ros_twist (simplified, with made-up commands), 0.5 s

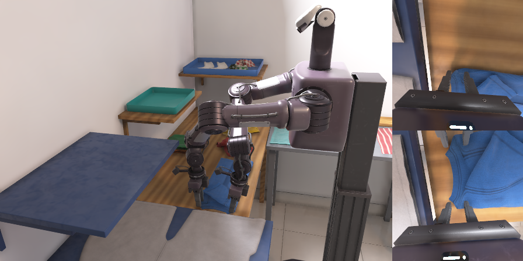R 336 117 805, 17 0 -99, -1 -100 0, 30. L 477 108 804, -8 0 -100, 0 -100 0, 30. Base. Camera 134 1237 1624, 27 -88 -39, -96 -28 -3

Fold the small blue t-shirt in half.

right_twist: {linear: {x: 0.000, y: 0.000, z: -0.003}, angular: {x: 0.00, y: 0.00, z: 0.00}}
right_gripper: {position: 0.030}
left_twist: {linear: {x: 0.001, y: -0.001, z: -0.003}, angular: {x: 0.00, y: 0.00, z: 0.00}}
left_gripper: {position: 0.030}
cmd_vel: {linear: {x: 0.000, y: 0.000}, angular: {z: 0.000}}
